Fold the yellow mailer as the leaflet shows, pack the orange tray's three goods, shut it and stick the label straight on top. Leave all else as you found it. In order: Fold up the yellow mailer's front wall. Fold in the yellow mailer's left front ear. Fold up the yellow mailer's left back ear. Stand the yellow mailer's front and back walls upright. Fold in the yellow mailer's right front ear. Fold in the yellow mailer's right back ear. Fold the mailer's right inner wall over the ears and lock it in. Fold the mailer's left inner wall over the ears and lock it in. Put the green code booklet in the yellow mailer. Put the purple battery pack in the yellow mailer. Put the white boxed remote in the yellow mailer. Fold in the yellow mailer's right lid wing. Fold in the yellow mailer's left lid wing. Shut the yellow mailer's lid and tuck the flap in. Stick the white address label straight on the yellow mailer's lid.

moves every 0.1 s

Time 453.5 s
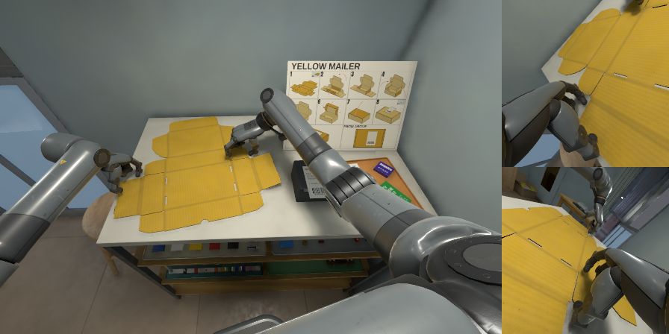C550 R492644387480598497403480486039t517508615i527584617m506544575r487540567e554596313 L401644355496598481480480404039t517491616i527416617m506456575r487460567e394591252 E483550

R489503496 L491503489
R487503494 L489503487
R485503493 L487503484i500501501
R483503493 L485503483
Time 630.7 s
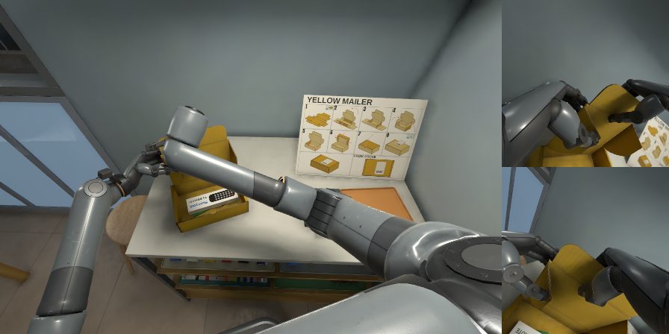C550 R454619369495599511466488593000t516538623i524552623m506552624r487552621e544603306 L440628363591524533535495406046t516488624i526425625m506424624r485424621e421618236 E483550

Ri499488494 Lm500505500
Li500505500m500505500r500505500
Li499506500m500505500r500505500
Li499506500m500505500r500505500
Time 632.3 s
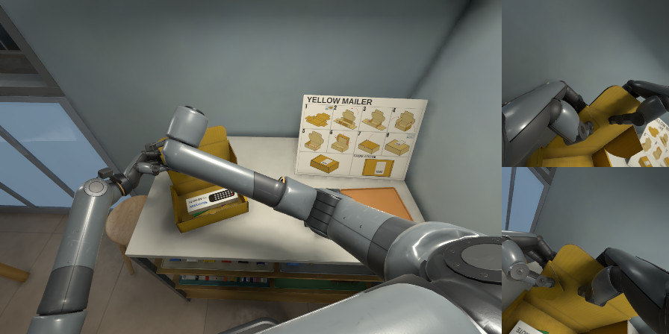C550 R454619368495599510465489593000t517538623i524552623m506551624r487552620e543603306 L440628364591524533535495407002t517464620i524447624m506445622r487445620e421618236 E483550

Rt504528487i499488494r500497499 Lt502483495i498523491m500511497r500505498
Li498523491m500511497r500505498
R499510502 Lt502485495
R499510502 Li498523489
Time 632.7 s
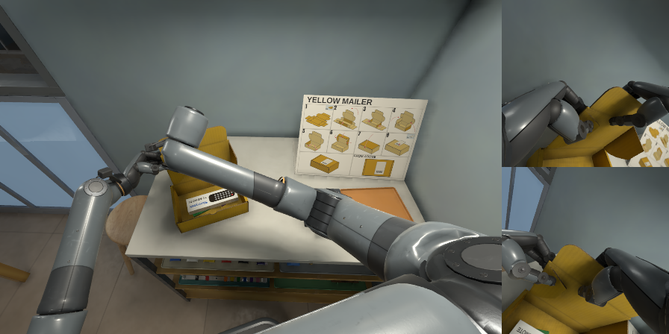C550 R454619368495599510466489593000t516538623i524551623m506551624r487552621e543603306 L440628364591524534536495407001t517466621i524449625m506447624r487446620e421618236 E483550

R499509502 L501502499t502484494
R499505502 L501504499
R500500503t503522491i499491496m500493497r500497499 L501506499
R499500503t501507498i500497499m500498499r500499500
R499500503t500499500i500501500m500500499r500501500
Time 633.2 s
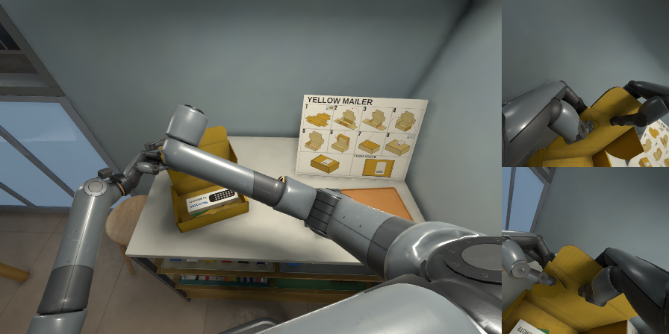C550 R455619368496599510466490593000t516537623i524552623m506552625r487552621e543603306 L440628364591524533535496407001t518466621i524449625m506448624r487447620e422618236 E483550

Rt500499500m500501500
Rt500499500i500502500m500502500r500502500
Rt500500499i500503500m500503500r500503500
Rt501497499i501507500m500508500r499508500
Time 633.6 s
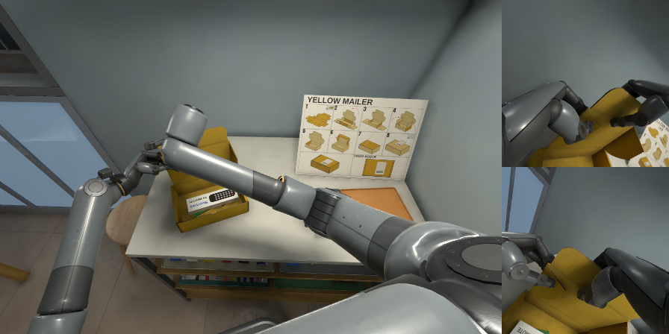C550 R455619368496599510466489593005t515532624i524553623m506553624r487554621e543602306 L440628364591524533535496406001t517467621i524450625m506449624r487447619e422618236 E483550

Rt501497499i501507501m500509500r499508500 Lt500482494m500508495r500503499
Rt501497500i501507502r499507500
Rt501498500
R500499501t501496501i501506501m500505501r500505500
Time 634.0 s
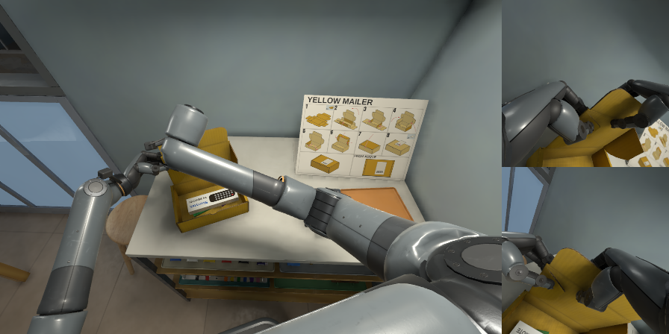C550 R455619369496599510466489593017t516528623i525562624m506562624r486563621e543602306 L440628364591524533535496406001t517468622i524451624m506449623r487448619e422618236 E483550

R498491502501500500500t501489500i501510500m500510500r499509500
R496481503502500500500t500487500i501514500m500514500r499510500
R493469503502500501500t500491500r499511500
R491461504503499501500
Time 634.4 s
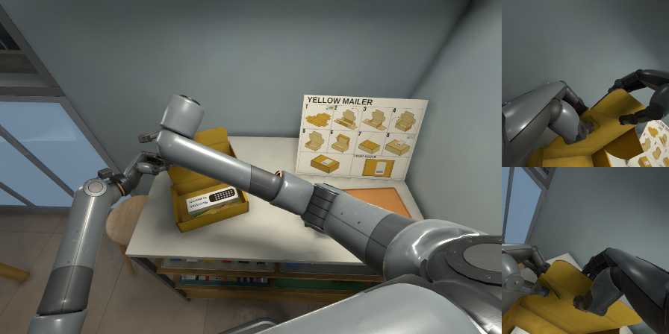C550 R453611369495599512466487593042t517517623i526575625m506575624r485574621e541600308 L440628363591524533535495406001t517468622i524451624m506449623r487448619e422618236 E483550

R491462504503499501500
R492470505502500501500r500501500e494482514 L500506500
R491482511501500500500t500501500e498478517 L500507503496500499500
R490492520e494480513 L498508506492500498500
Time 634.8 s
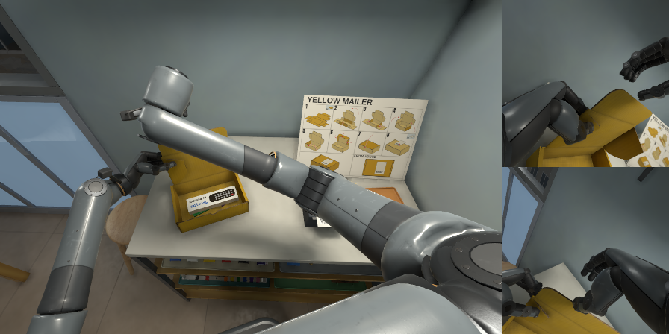C550 R449597372494599516466483592044t517516623i526577625m506577624r485577621e538592315 L440628364592523533535493407001t517468622i524451624m506449623r487448619e421618237 E483550

R486500530499500500500e486481509 L497510509489500497500
R481505538498500500500e483474511 L496512511487500496500
R480508541e482468513 L496515512486500496500
R482510540499500500500e483467510 L496516512485500496500
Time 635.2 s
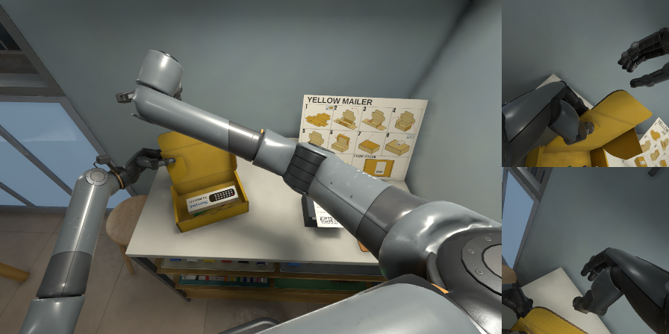C550 R442598387495599514465486593044t517517623i526577625m506577624r485577621e530580319 L438629369593522529534476409001t517469622i524452624m506450623r487448619e419615243 E483550

R488510532e485476505 L497516508487500497500t503478491i499517491m500505497r500501500
R493510522e488488500 L499516505490500499500
R496507511 L500514502494500500500
R498503504
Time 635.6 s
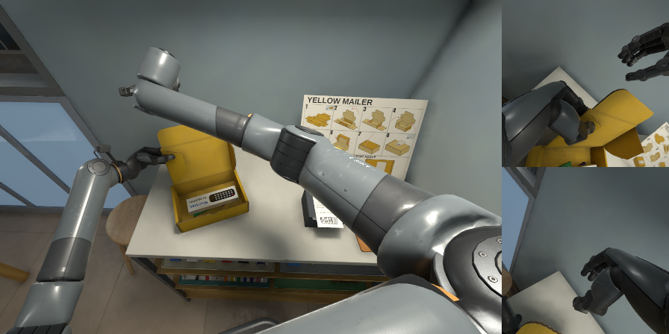C550 R438602396496599513465487593044t517517623i526577625m506577624r485577621e525573320 L437630371594522526533464413002t519469622i524452624m506450623r487448620e418612248 E483550

hold
hold
hold
hold
R500502503
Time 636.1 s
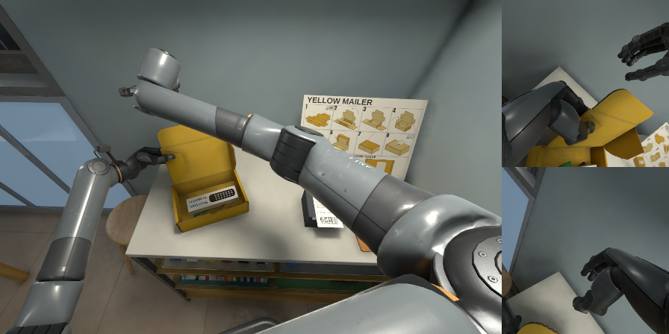C550 R438602396495599513465486593044t517517623i526577625m506577624r485577621e525573320 L437630371594522526533464413002t519469622i524452624m506450623r487448620e417612248 E483550

R500503504
hold
hold
R500502501
